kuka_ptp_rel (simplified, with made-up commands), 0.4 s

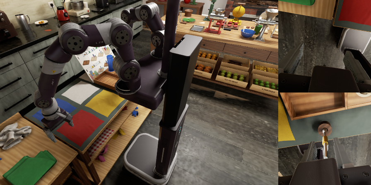R joints 8 37 57 86 31 0 -40, 347 -227 134, 0 0 -100, 2 -100 0, 40. L joints 56 8 67 73 0 32 -56, 261 485 279, 0 0 -100, 0 -100 0, 94. Torso joints 866. Base. Camera -310 687 931, 40 -64 -66, -86 -51 -2

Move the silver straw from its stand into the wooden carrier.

R: PTP_REL {A1 -0.11, A2 3.66, A3 3.95, A4 -7.60, A5 -0.09, A6 -0.02, A7 0.20}
L: PTP_REL {A1 0.05, A2 -0.04, A3 0.02, A4 0.05, A5 0.03, A6 -0.03, A7 -0.08}
